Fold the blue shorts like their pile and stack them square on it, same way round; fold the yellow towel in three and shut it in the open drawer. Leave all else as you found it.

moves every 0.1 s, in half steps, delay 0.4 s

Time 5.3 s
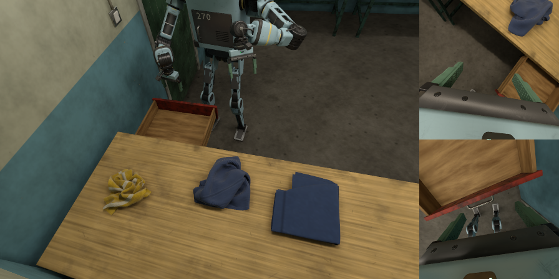C553 R418757542500600500408499540110e401722614 L526701492509588454402500481110e593677532

B507539510
B507539510
B507539510
B507539510
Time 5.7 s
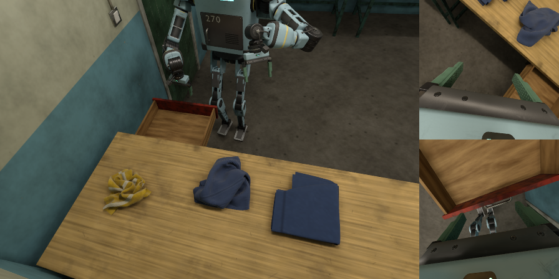C553 R435757530499600500407499538110e416722601 L544701483510588454402500478110e609677525

B507539509
B507538509
B507537509
B507536509
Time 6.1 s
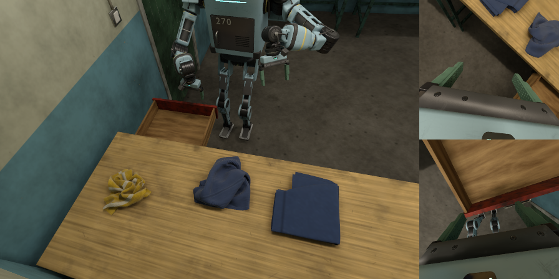C553 R453757518499600500406499535110e431722589 L564701475512588455403500475110e627677519

B507535509
B506534509
B506533509
B506531508
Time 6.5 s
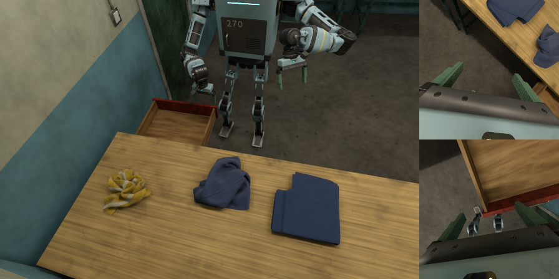C553 R470757507499600500405499532110e447722577 L583701467513588455404500472110e645677513

B505529507
B505527506
B505525506
B504523506
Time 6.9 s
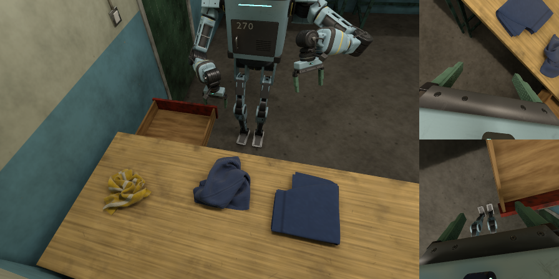C553 R487757498499600500404499529110e461722567 L600701461514588456405500470110e661677508

B504520506
B503518505
B503516504
B503513503
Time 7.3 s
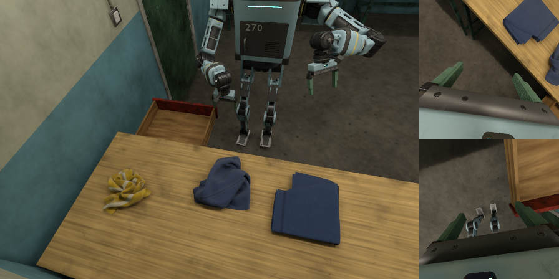C553 R499757491499600500404499527110e473722560 L614701456515588456405500468110e673677505

B502511502
B501508502
B501505502
hold
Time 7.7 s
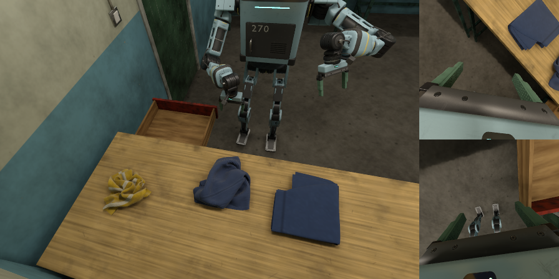C553 R508757486499600500403499526110e481722554 L623701453516588456406500466110e682677503

hold
hold
L500500500
hold
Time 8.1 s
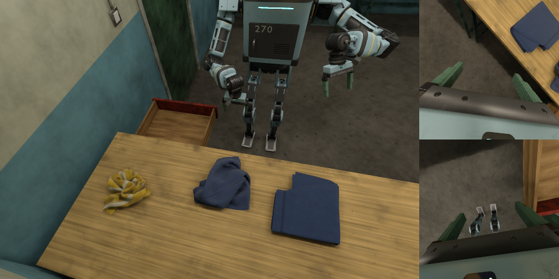C553 R513757484499600500403499525110e484722552 L628701452516588456406500466110e686677502

hold
hold
R500494500 L498500501500502500500
R504468498500498500500e485482488 L492496502506510499500e501486497
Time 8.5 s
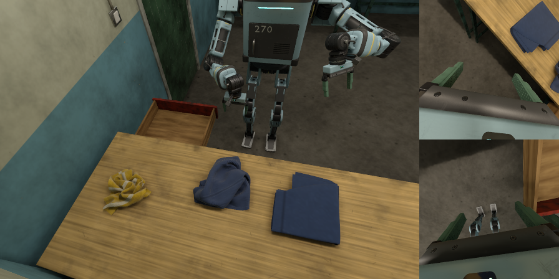C553 R512757484499600500403499525110e484722552 L627701452516588456406500466110e686677502

R508442498500496500500e469464475 L487494505513520500500e502474495
R506432499500494500500e462454470 L485494506515526499500e503470496
R507434501500494500500e465452471 L485498506517526498500e502474495
R506432499500494500500e468448469 L485496506518524500500e496482493
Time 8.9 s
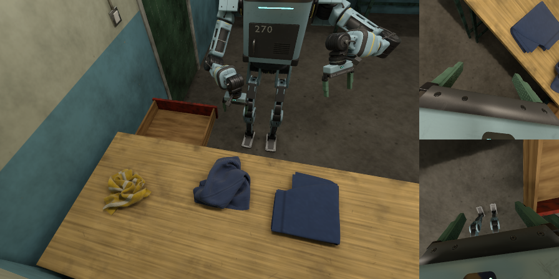C553 R513756484499600500403499525110e484722552 L627701452516588456406500466110e686677502

R509434500502494499500e471446470 L485496506516524501500
R509434500502496499500e474442471 L483496506515526499500
R508432498500496500500e475440473 L483494506515526499500e490486489
R508432498500494500500e477438473 L485494506515524499500e493478490
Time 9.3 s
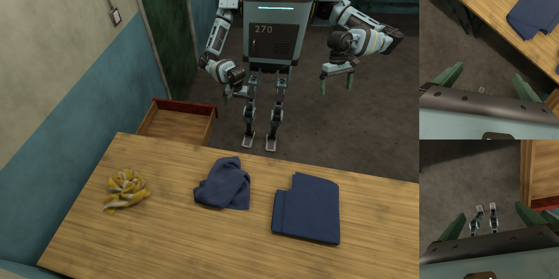C553 R514743483499600499402499522110e477713546 L624700453510593464401504483110e686672501

R507432501502494499500e478434475 L486496507517524498500e490484489
R509432500501494497500e482430478 L486494507517526498500e486492489
R509432500499494498500e485430479 L485496506516526501500e486488491
R508434498500496500500e485428480 L485496506516524501500e488480490
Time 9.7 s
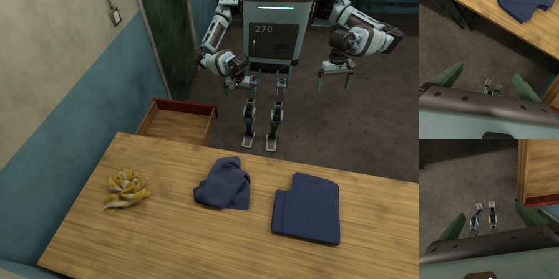C553 R516728483499600499402499518110e471700539 L620699454504597474400505503110e685669499

R508434498500496500500e489426483 L488496506515524499500e486482489
R509432500500494500500e491424487 L486494507515524499500e483484489
R509436500e495428489 L486494507515524499500e484480490
R504462500502498499500e497456495 L493498504511514499500e490486494
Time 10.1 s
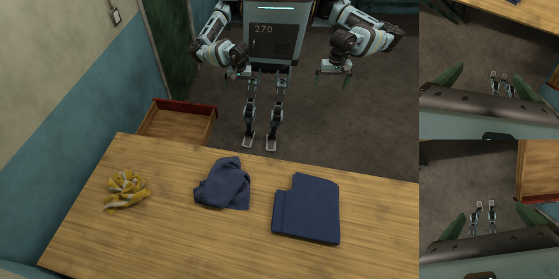C553 R518713483500600499401500513110e467685534 L617698455501599486403504523110e682666497

L498498501
L500500500500500500500
hold
hold
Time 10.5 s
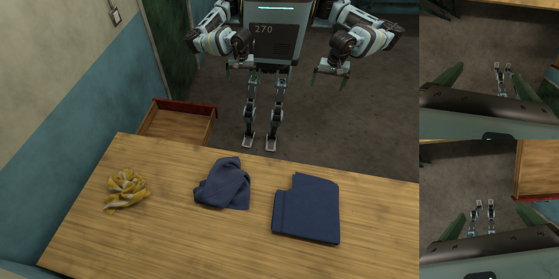C553 R520698483500600499400500510110e465669531 L614697457500600499409500541110e679662494

hold
L500502500
R499502498
L500502500
hold
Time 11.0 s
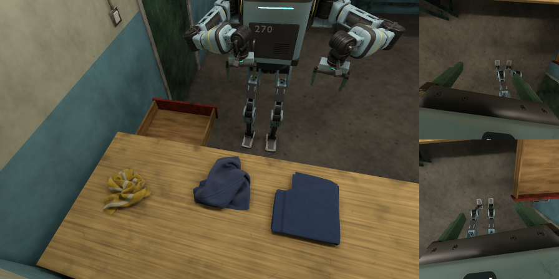C553 R520697483500600500400500509110e465667531 L614696457500600500410500543110e678661494

hold
hold
B505500500
B515500500
B527501500
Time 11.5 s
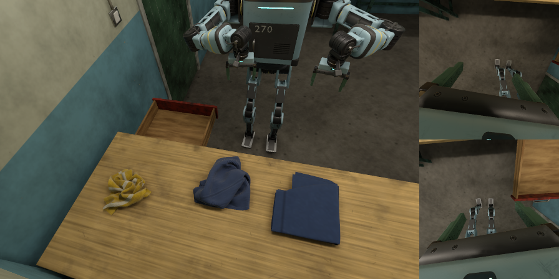C553 R520697483500600500400500510110e465667531 L614697457500600500410500543110e678661494

B537501499
B545501499
R498502496 B552501500
B558502500
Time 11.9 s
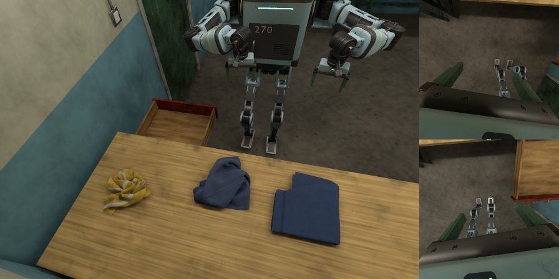C553 R519696480500600499400500509110e464667528 L613696454500600499410500543110e678661491

B562502499
B565502499
B566501499
B565501499
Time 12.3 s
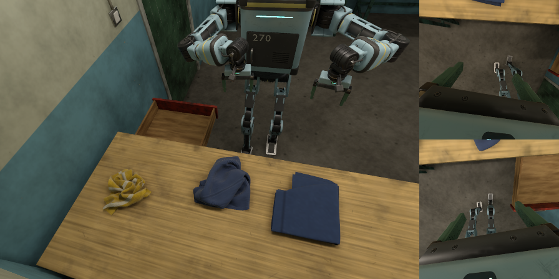C553 R514697459500600500400500510110e460667510 L608697433500600500410500543110e673661472

B561502499
B556502500
B551501500
B543501500
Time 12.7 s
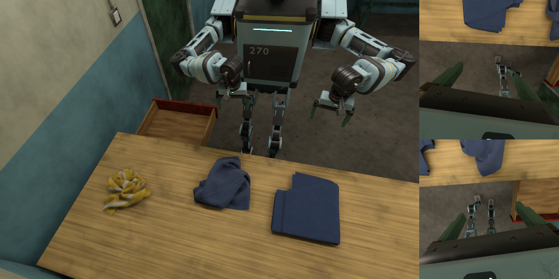C553 R507697430500600500400500510110e453667482 L601697404500600500410500543110e666661444

B534501499
B524501499
B513500500
hold
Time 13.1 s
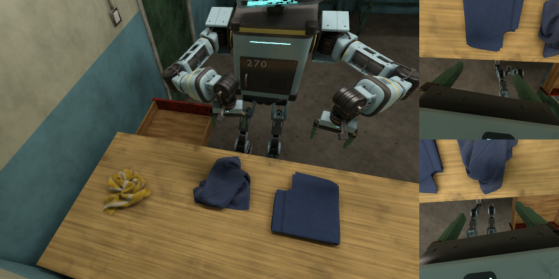C553 R501697406500600500401500510110e447667458 L595697380500600500410500543110e660661420

hold
hold
hold
hold
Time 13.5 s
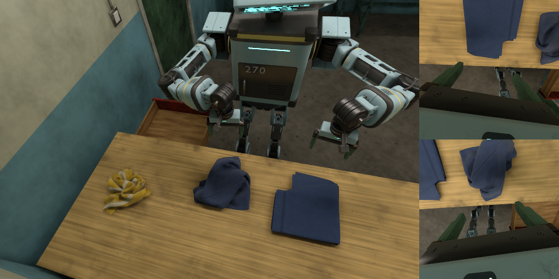C553 R498697397500600500401500510110e444667447 L592697371500600500410500543110e657661408

hold
hold
hold
B502500500
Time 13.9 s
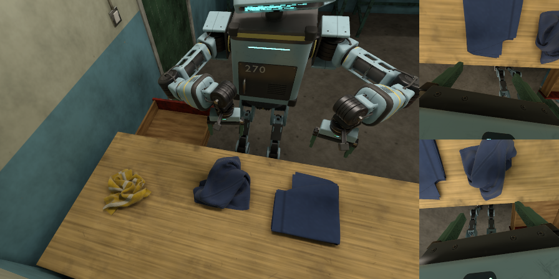C553 R499697398500600500401500510110e444667447 L592697372500600500410500543110e657661409

B511500500
B526500500
B540500499
B551500499
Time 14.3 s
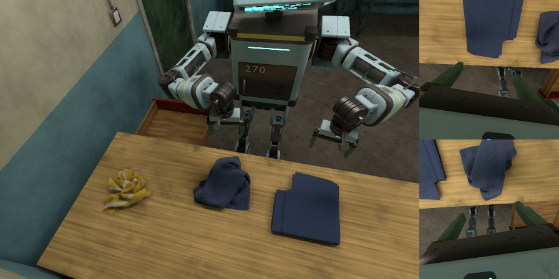C553 R498697398500600500401500510110e444667447 L592697372500600500410500543110e657661408

B557500500
B556500500
B552500499
B544500499
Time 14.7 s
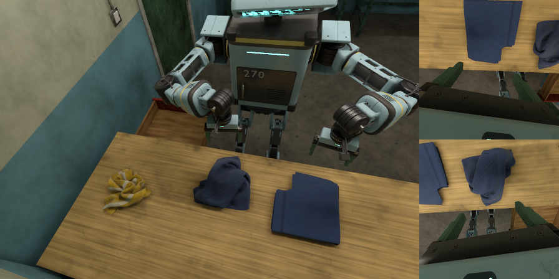C553 R495697386500600500401500510110e441667437 L589696360500600500410500543110e654661399

B533500500
B519500500
hold
hold
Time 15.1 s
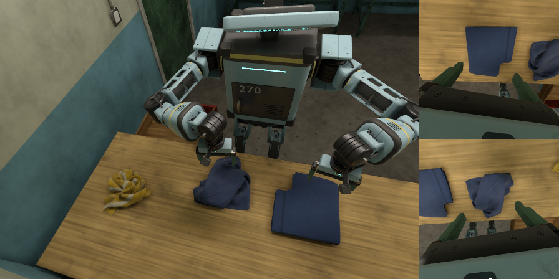C553 R488697362500600500401500510110e435667414 L582697336500600500410500543110e648661375

hold
hold
hold
hold
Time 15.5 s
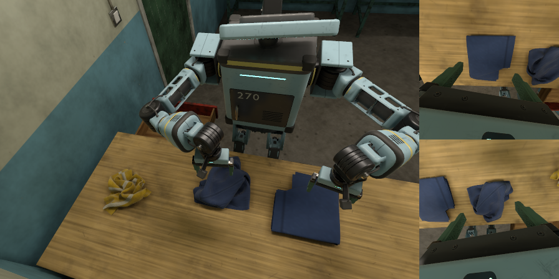C553 R486697355500600500401500510110e432667404 L580697328500600500410500543110e645661365

hold
hold
hold
hold
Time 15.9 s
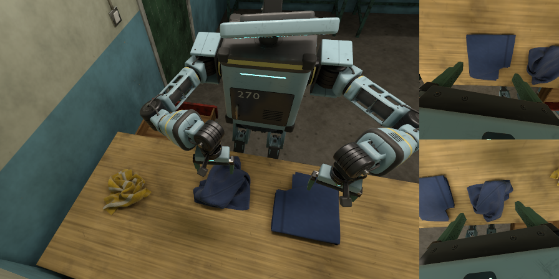C553 R486697356500600500401500510110e432667405 L580697329500600500410500543110e645661366

R481504516500490500500e473486518 L472520507500498500493
R461510533500480500500e449472540 L444540518500498500486
R451512541500478500500e442466550 L430550522500498500500
R453514540500478500500e449470549 L430550520498498501493
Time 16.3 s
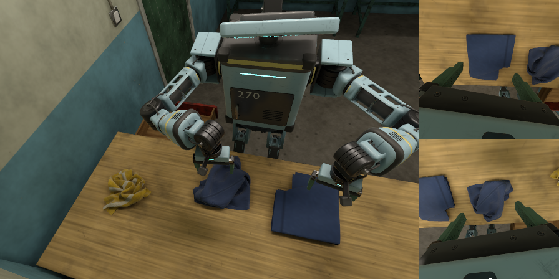C553 R486697356500600500401500510110e432667405 L580697329500600500410500543110e645661366

R456516541500476500500e453486549 L434552520500498500500
R457516540500476500500 L436552519500496500492
R455512539500478500500 L433550519
R455514539502478499500 L434550520500498500493
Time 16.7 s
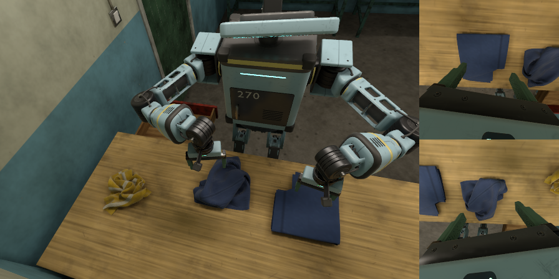C553 R478699363500600499400500497110e424662412 L568705333500600500409500542090e639664363

R455516539502478499500 L434550520500498500500
R455516539500478500500 L435550518501498502493
R455516539500476500500 L434552520501498502500
R455514539500476500500 L434552520500496500493
